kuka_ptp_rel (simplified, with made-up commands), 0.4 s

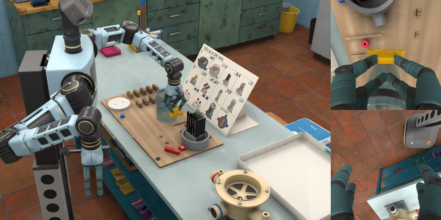R joints 109 147 -80 136 -86 115 79, 131 -490 319, 0 0 -100, 0 100 0, 112, tips 19 -66 131, 19 66 131, -19 66 131, -19 -66 131. L joints 81 50 -100 100 -100 74 -109, 470 214 129, 1 0 -100, -95 -32 -1, 21, tips 18 18 130, 19 -19 131, -19 -3 130, -19 7 130. Torso joints 825. Base. Camera 248 -1570 1248, 8 84 -53, 100 -10 0

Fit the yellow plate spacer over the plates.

R: PTP_REL {A1 -0.01, A2 0.17, A3 -0.51, A4 0.10, A5 -0.39, A6 -0.35, A7 -0.10}
L: PTP_REL {A1 4.54, A2 -6.57, A3 3.69, A4 -3.47, A5 4.78, A6 6.67, A7 31.95}
L: GRIP(6.5)
SET_torso({t1 2.3})
